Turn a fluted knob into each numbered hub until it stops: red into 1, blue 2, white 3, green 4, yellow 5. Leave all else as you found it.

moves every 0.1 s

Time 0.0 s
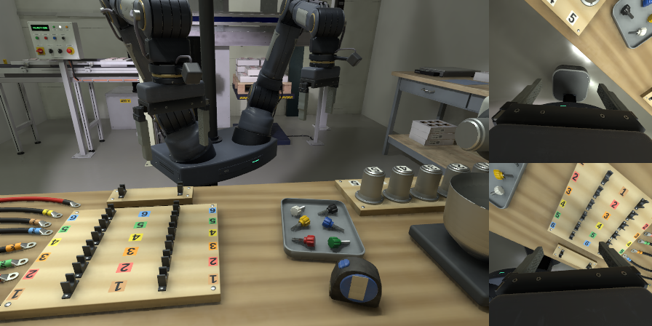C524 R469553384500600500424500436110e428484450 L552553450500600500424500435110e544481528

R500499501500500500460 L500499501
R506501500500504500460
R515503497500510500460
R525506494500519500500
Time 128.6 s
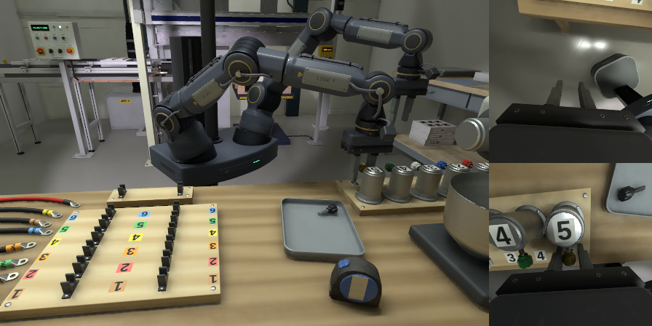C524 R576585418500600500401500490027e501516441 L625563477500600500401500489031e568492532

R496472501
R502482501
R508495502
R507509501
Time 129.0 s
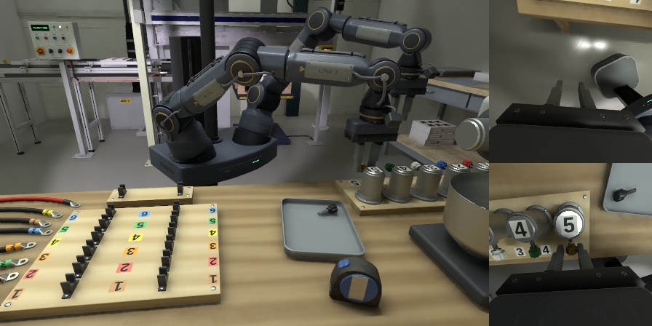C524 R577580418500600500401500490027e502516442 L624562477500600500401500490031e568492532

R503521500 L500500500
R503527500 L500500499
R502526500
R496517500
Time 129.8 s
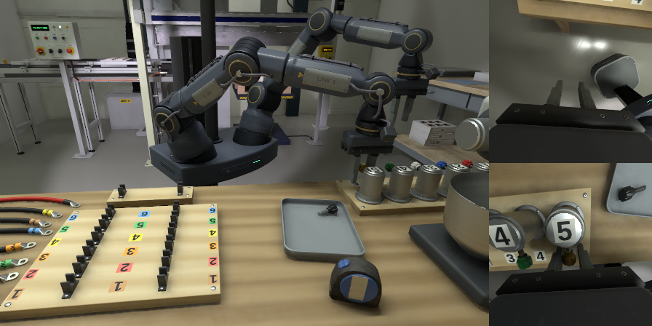C524 R576586418500600500401500489027e501516441 L625563477500600500401500489031e568492531

R497471499
R501477500 L498498500
R507490501 L498498500
R508509501 L499500500
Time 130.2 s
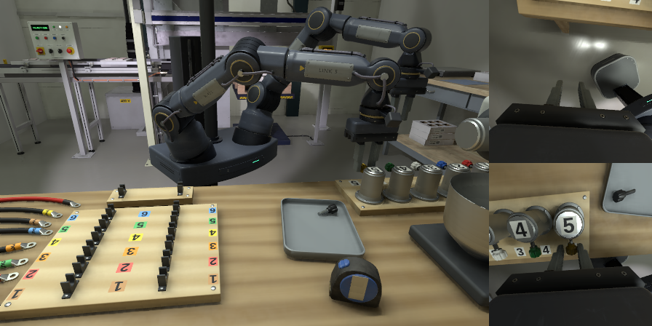C524 R577579418500600500401500490027e502516443 L624562477500600500401500490031e568492532

R504522501
R503530501
R502529501 L500499500
R497521502 L500499500
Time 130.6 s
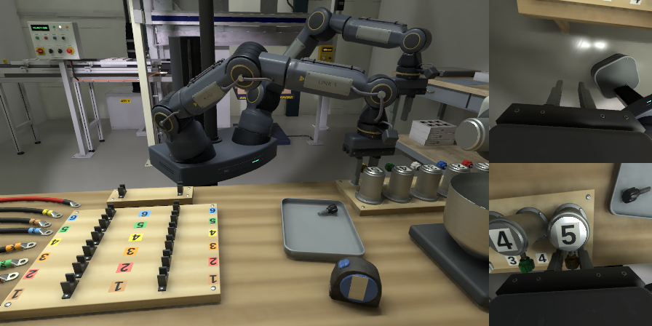C524 R577588417500600500401500490027e503519441 L624563477500600500401500489031e569492531

R491508502
R490490501 L498499501
R494477500 L497498501
R495469499
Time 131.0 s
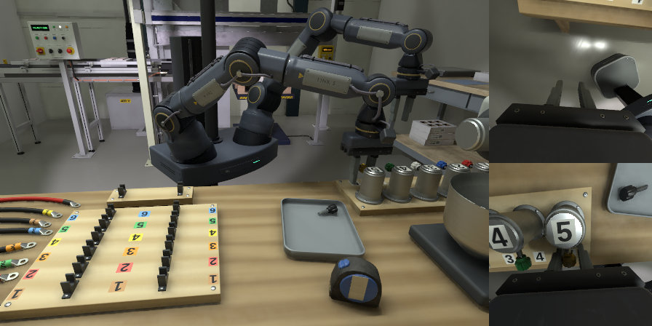C524 R576586418500600500401500489027e501516441 L625563477500600500401500489031e568492532

R496467499
R498479499
R501491499
R502499499 L499499501
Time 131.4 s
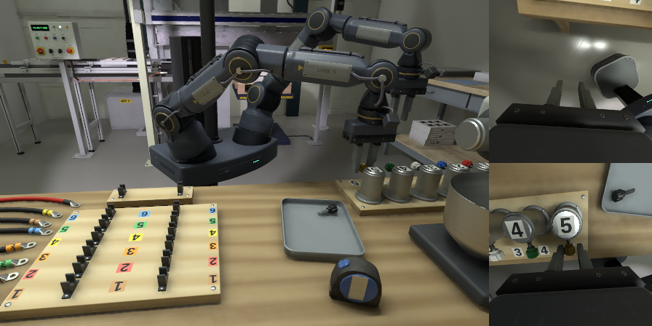C524 R576580418500600500401500490025e501515442 L624562477500600500401500490031e568492532

hold
L500500500
R499499501500500500475
hold
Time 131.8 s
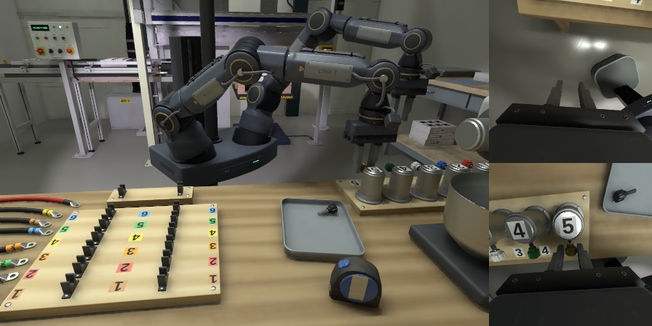C524 R577580418500600500401500490025e502516443 L625563477500600500401500489031e568492531

hold
hold
hold
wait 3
R500499500501500493500e486492490
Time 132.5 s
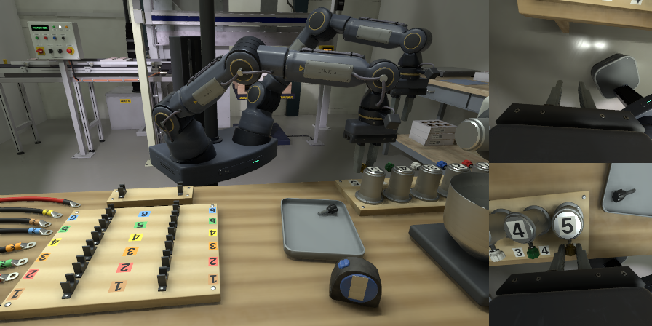C524 R577580418500600500401500490021e502516443 L625563477500600500401500489031e568492531

R501499500501500485500
R501499500502500481500 L498499500
R501499500502500482500
R501499500502500482500
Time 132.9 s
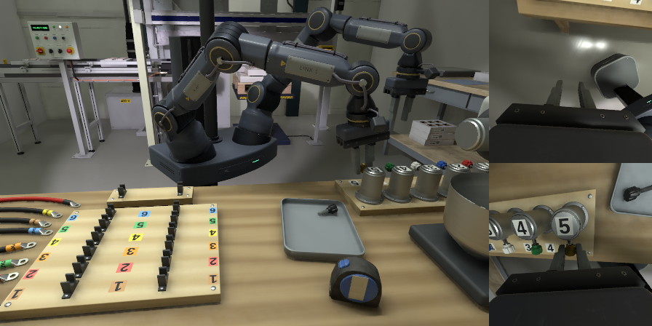C524 R577580418523597502403523490021e489507437 L624563477500600500401500489031e569492531

R501498500502500483510
R500497500501500489500
hold
R499498500500500498500 L499499501
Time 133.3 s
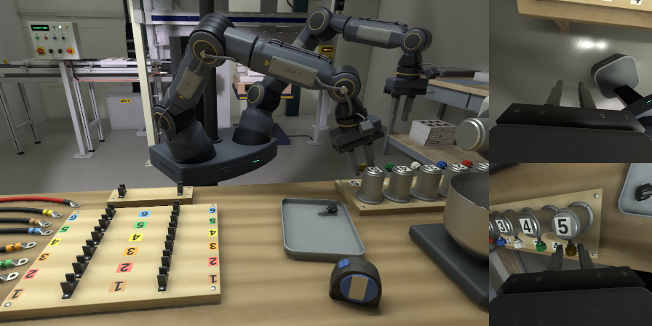C524 R578580418537593503408538490031e482504434 L625563477500600500401500489031e569492531

hold
hold
hold
R497495503
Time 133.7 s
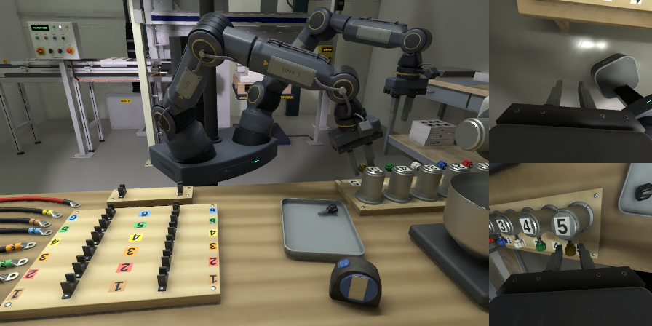C524 R578580418538592504408538490031e482504434 L625563477500600500401500489031e568492531

R494489507
R491482511
R488478514
R486474516
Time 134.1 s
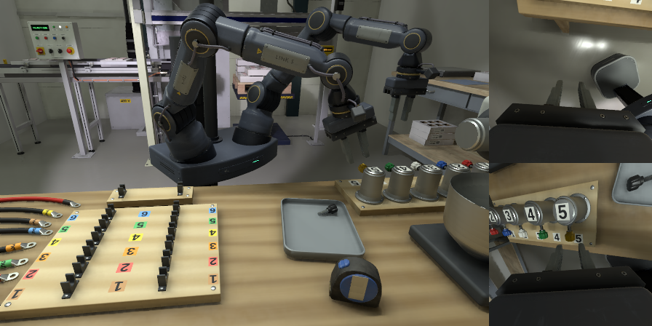C524 R574572423538592504408539490031e477499437 L624563477500600500401500489031e568492531

R485472517
R486473516
R488476514
R491481511
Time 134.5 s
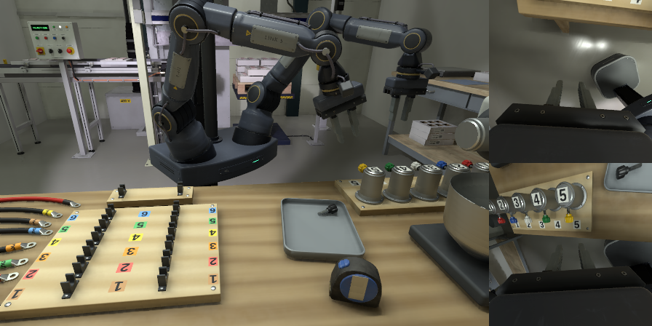C524 R569562429539592504408539490031e470492441 L624563477500600500401500489031e568492531

R493487508
R496493505
hold
R499499500
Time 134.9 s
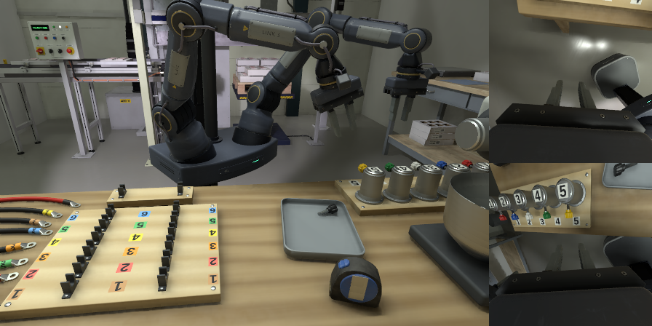C524 R568558431538592504408538490031e469491443 L625563477500600500401500489031e568492531

hold
hold
hold
hold
